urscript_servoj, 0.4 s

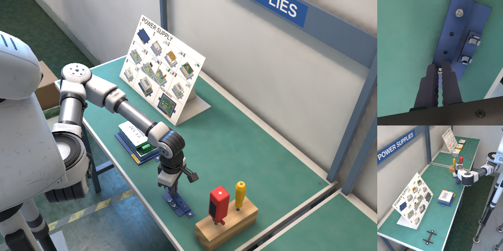R joints -73 97 105 139 97 75 -12, 553 29 25, 0 0 -100, -81 -58 0, 7. Torso joints 671. Base. Camera 211 -682 1094, 35 62 -70, 87 -49 0
servoj([-1.2672, 1.6863, 1.8302, 2.4197, 1.6922, 1.3135, -0.2059])
rq_move(238)
set_torso([0.671])
set_base([0.000, 0.000, 0.0000])

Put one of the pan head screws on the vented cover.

servoj([-1.2796, 1.7143, 1.7714, 2.4298, 1.6304, 1.3320, -0.1954])
rq_move(255)
